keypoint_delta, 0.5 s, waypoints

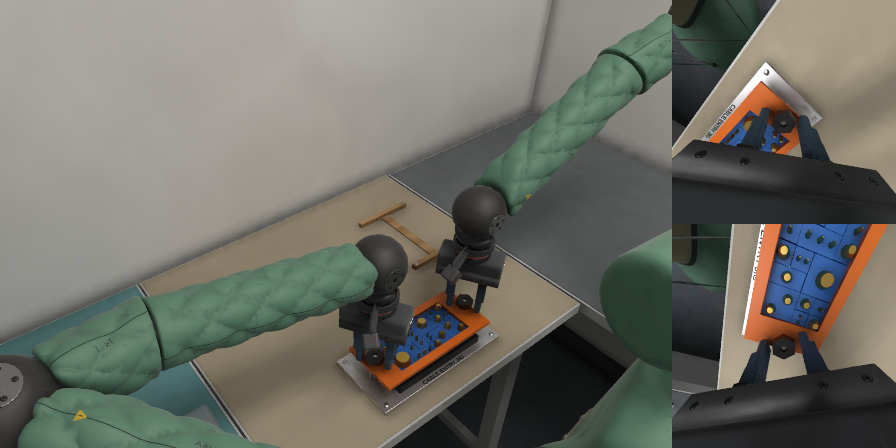R 228 787 778, 0 100 1, -93 0 38, 40. L 55 785 649, 0 100 0, -93 0 37, 40. Camera 1653, -1 61 79, 100 1 0

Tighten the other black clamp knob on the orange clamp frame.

R501500500488500562509500439 L500500500512499439491499563
